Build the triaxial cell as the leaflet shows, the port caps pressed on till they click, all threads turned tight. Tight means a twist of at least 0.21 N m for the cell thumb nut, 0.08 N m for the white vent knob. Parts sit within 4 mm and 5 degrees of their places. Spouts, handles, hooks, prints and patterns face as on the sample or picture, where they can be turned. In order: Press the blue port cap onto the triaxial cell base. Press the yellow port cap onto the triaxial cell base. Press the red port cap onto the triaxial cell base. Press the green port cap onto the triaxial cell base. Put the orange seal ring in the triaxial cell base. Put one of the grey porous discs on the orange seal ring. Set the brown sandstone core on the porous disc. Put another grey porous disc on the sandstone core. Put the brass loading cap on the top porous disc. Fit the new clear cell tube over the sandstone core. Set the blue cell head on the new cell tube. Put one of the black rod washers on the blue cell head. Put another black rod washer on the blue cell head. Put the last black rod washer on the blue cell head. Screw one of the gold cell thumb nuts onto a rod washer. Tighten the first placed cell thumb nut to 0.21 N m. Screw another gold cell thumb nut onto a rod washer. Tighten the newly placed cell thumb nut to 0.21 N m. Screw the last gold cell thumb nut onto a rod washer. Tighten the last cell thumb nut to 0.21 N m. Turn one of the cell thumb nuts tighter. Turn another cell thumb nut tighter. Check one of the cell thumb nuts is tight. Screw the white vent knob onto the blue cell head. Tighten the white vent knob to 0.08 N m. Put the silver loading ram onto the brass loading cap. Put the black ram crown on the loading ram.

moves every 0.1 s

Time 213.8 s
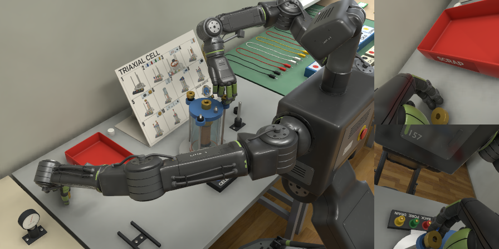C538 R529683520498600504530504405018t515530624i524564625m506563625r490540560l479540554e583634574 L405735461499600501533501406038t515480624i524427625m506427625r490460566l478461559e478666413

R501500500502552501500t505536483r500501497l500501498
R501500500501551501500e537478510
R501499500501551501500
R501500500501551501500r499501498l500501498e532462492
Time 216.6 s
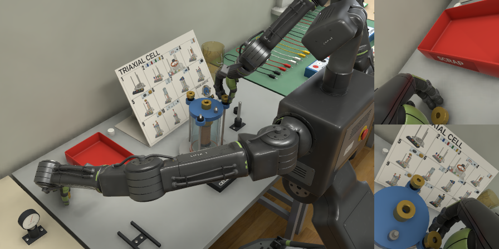C538 R530684519503600498439504579019t515529624i523564625m506562625r490543556l478541551e601586523 L405735461499600501533501406038t515480624i524427625m506427625r490460566l478461559e478666413

R500499502500514500500e487507507
R500499502500514500500e486507507
R500499502501514500500e485508507
R500499502501514499500e485508508
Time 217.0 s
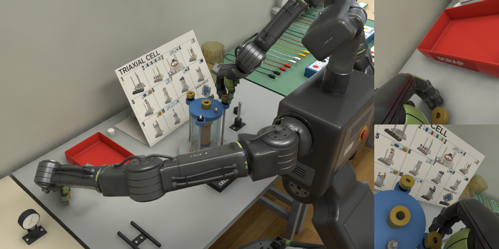C538 R530684519502600497457503590019t514529624i523564625m506562625r490543556l478541551e596588526 L405735461499600501533501406038t515480624i524427625m506427625r490460566l478461559e478666413

R500499502500514499500e485509508
R500499502500514500500e485509508
R501499501501514500500e485510508
R500499502501514499500e484511508
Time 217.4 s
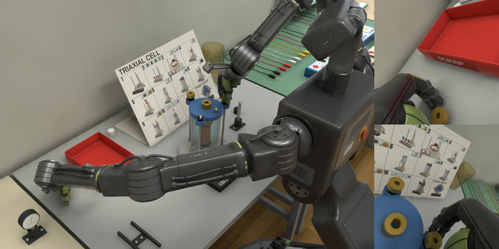C538 R530684519501600497477503597019t513529624i523564625m506563625r490543556l478541551e591591530 L405735461499600501533501406038t515480624i524427625m506427625r490460566l478461559e478666413

R500499502500514499500e484511508
R501499502500514500500e485511509
R501499501500514500500e485512509
R501499501500514499500e485513509
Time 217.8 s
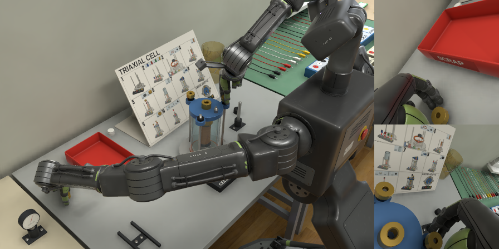C538 R530684519501600496497504600018t512529624i523563625m506563625r490543556l478541551e586595534 L405735461499600501533501406038t515480624i524427625m506427625r490460566l478461559e478666413

R501499502500515499500e485514508
R501499501501515500500e485514508
R501499501501514500500e486514509
R501499501500514499500e486515509
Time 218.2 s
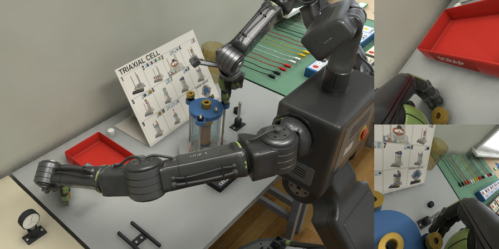C538 R529684519500600497518503598018t510530624i523563625m506563625r490543556l478541551e581601538 L405735461499600501533501406038t515480624i524427625m506427625r490460566l478461559e478666413

R501499501500514499500e487515508
R501499501500510500500t512537483i498484494
R502499501500507500500e493508504
R502499501500505499500
